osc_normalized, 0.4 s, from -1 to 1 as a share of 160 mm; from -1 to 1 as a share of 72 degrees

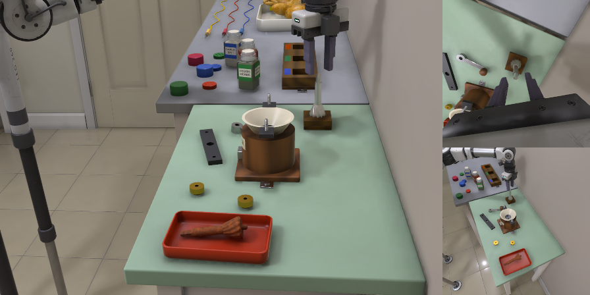R 867 -93 135, 1 0 -100, 91 41 0, 37. Camera 637 -1213 512, 1 90 -44, 100 -4 -5

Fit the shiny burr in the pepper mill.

[-0.002, 0.006, -0.187, 0.000, 0.000, 0.000, 0.33]
